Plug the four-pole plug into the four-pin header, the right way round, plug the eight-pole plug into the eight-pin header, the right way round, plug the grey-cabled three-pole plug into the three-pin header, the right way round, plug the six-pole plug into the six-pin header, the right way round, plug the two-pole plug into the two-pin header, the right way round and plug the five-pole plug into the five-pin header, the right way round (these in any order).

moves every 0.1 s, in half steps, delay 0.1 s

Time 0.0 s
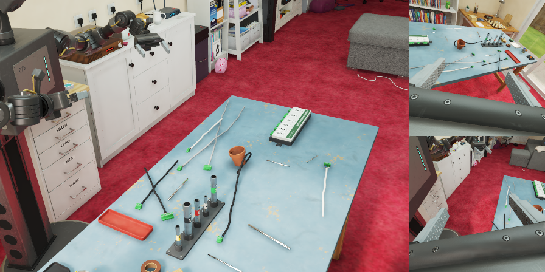C532 R395639531519531593596473489110e342664445 L446663690546529416413494450110e355669749

hold
B503500502
B509500508
B519500517
B528501527
L505504501 B538501535
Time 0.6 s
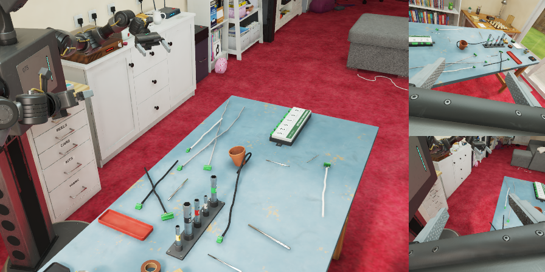C532 R404639533516531594596473493110e355664445 L447662694550529418416495447110e356669750

R508502502 B546502542
B554502547
B560503554
L501500502 B566503559
B570504564
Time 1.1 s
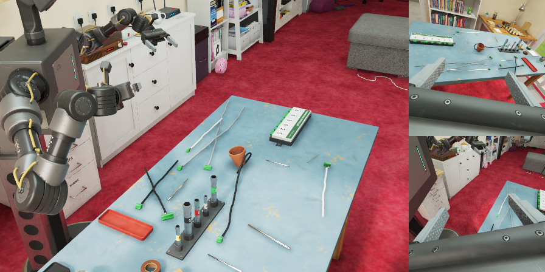C532 R442639547499531595596473510110e410664451 L457662713563529428426494433110e356669752

L502502503 B573504566
R502500503 B574505566
B575505566
B574505565
B570504561
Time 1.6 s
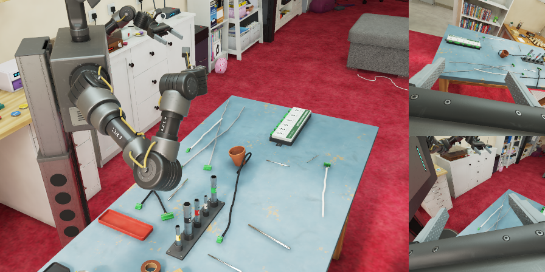C532 R489639575476531592591473532110e480664475 L464663740578529445444494417110e357669754

B566504559
B560503553
B554503548
B547502541
B538502535
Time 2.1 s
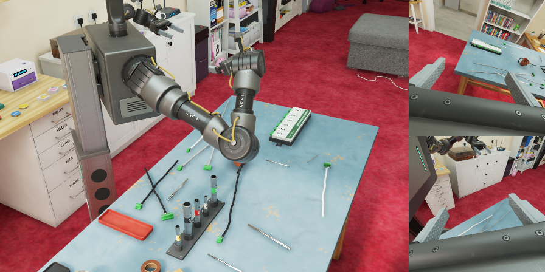C532 R521639606459531586583473549110e530664505 L465663763587529461461494408110e357669756

B529501525
L498498497 B520501517
R494498494 B510501508
L500498496
hold
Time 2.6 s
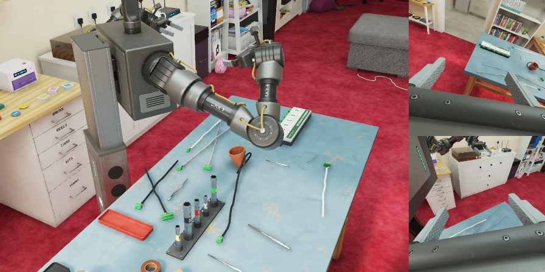C532 R529639615455531584580473553110e543664515 L466663770589529465465494406110e358669757

hold
hold
hold
hold
hold
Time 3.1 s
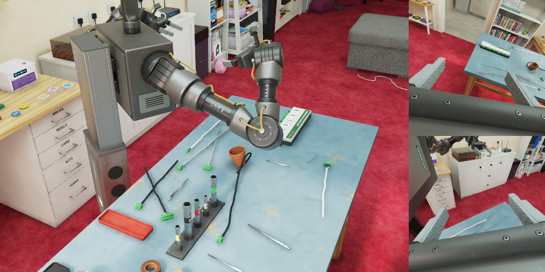C532 R528639616455531584580473553110e543664515 L465663769589529465466494406110e357669757

R510512494497504499500 B500500500
R527526491494508501493
R547546485488514503500
R560560480485516502486
R571574474480520502500
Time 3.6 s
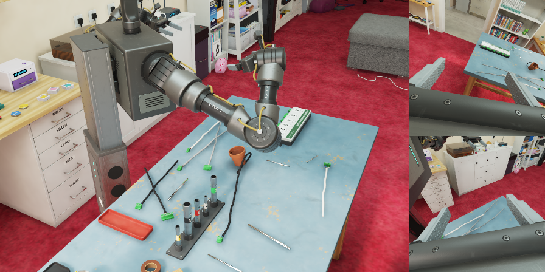C532 R536647613461536585584478549096e541663511 L465663769589529465466494406110e357669757

R578582471479524503494
R583584471479524503500e479482468
R586586472479524503494e481470469
R587586471478526502500e489472478
R586586469476526503494e498484492
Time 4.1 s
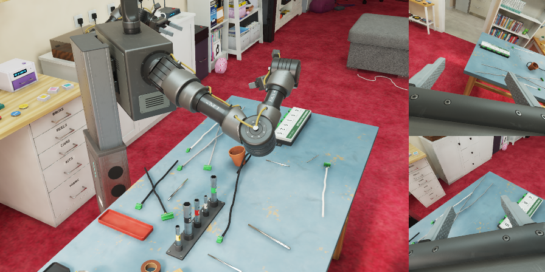C532 R556667606476550583593488534084e536658504 L465663769589529465466494406110e357669757

R585588467476526503500e501488497
R586586469477526505494e509492506
R586586469479526503500e511494510
R585584470478526502493e516496516
R584584468478526502500e520502521
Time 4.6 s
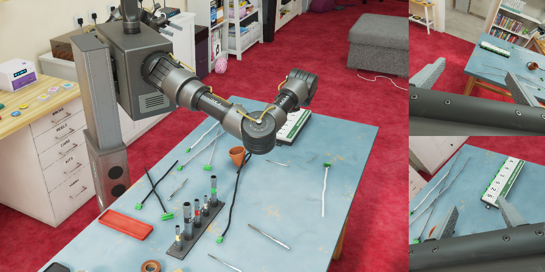C532 R577688598491564576599496516065e538657505 L465663769589529465466494406110e357669757

R586586469476526503494e523500526
R585586470478524502500e526502531
R586584469478526502494e527510537
R584584468479526503500e526510540
R584584468477526505494e531504547
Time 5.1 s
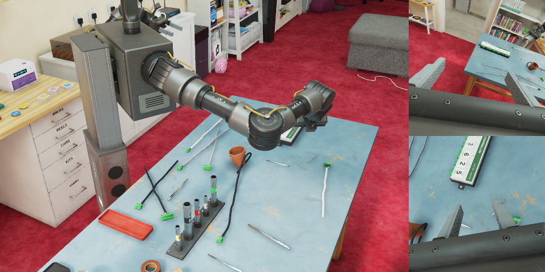C532 R597709590503577564600500496053e544658513 L465663769589529465466494406110e357669757

R585584467478524502500
R580584470479522501500
R569584475484518500500
R554580481488512500500
R538566489
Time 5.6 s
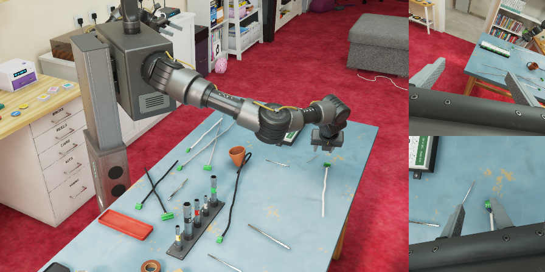C532 R614729583510586551598501480047e551661527 L465663769589529466466494406110e357669757

R526550493
R513526499
hold
R501500502
hold
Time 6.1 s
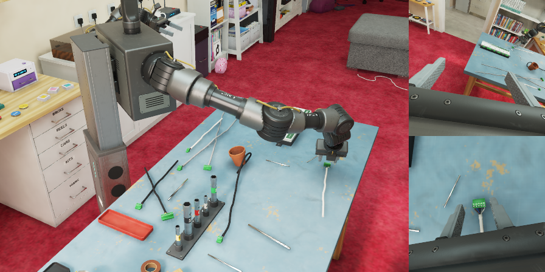C532 R618736582511586550598500479047e553663532 L465663769589529465466494406110e357669757

hold
R502510499500506500500
R502520499503512501500
R502526496503514501500
R502522496500514500500
R502514499
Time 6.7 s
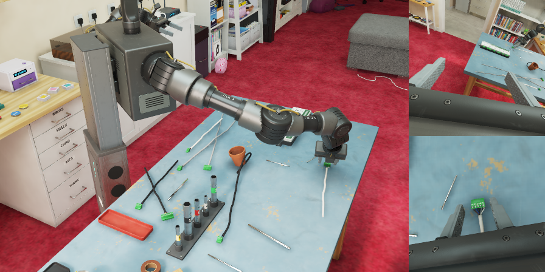C532 R618740582514585550596500473047e551666530 L465663769589529465466494406110e357669757

R500508500500504500500
hold
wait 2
R500500500500500500460
R500500500500500500460
R500500500500500500460
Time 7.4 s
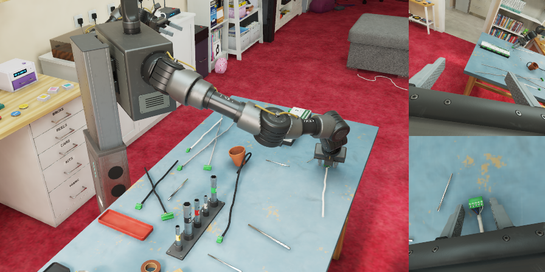C532 R618741582515586549595500470047e551667530 L465663769589529465466494406110e357669757

R500500500500500500460
R500500500500500500470
hold
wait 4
R498480497
R499454494
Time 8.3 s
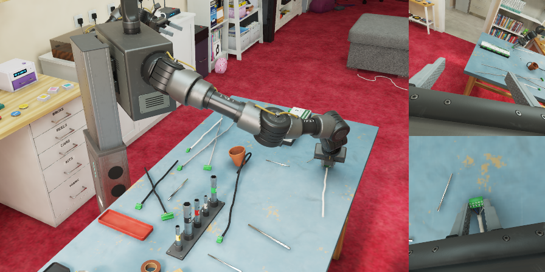C532 R618741582515586549595500470025e551667530 L465663769589529465466494406110e357669757

R498420489
R494402487
R493384485
R494378483e500436472
R494374483e501420474
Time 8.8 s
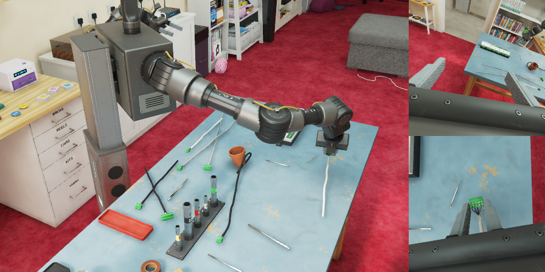C532 R617720579516586549595500470025e550656522 L465663769589529465466494406110e357669757

R494374483e501414478
R491372485e498414480
R488376488500502500500e493418481
R482378501500512500500e486422480
R474388515500520500500e483430480
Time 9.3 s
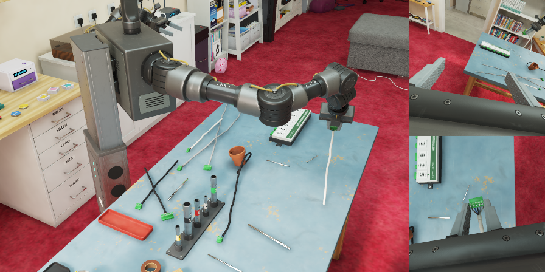C532 R616690575517585549595500468025e548635516 L465663769589529465466494406110e357669757

R462412534500530500500e479450473
R454442548500538500500e481460481
R451470562501542502500e488472488
R452490564501542502500
R453498566501544502500
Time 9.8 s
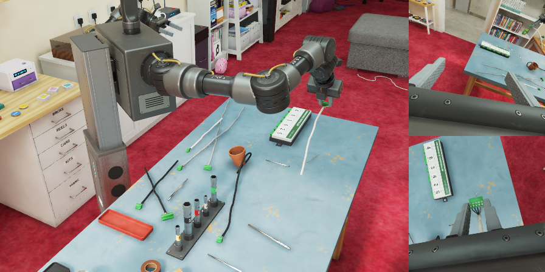C532 R606673585530585543582500443025e545626513 L465663769589529465466494406110e357669757

R452504564500544500500e518476534
R452502564500544500500e522456548
R452502564500542500500e523444558
R452502564501542502500e526436578
R450502565501544502500e525426592
